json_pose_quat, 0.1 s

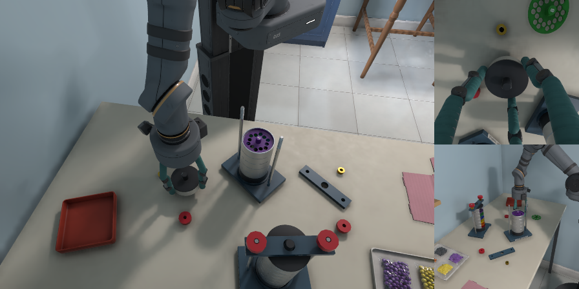R 333 -438 39, -1 0 -100, -93 37 1, 74. Base. Camera 668 -539 657, -50 30 -81, 54 84 -2
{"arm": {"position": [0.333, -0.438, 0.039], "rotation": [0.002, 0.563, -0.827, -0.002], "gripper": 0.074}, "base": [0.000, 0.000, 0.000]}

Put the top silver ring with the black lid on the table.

{"arm": {"position": [0.333, -0.438, 0.027], "rotation": [0.003, 0.563, -0.827, 0.001], "gripper": 0.064}}
